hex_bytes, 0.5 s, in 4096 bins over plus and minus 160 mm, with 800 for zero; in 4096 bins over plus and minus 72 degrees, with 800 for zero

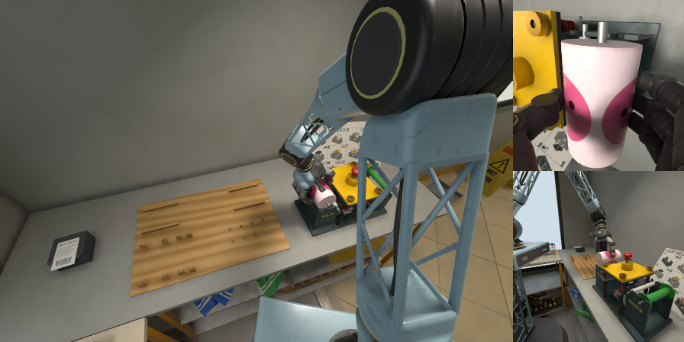R 249 677 559, 46 88 15, -83 48 -27, 74, tips 0 -50 176, 30 48 178, 0 48 178, -30 48 178. Base. Head 10 46. Camera 897, 0 72 70, 100 0 0

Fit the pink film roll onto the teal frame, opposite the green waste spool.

7FD84C8888008008009C3800800800800800800800800800800800800800800800800800
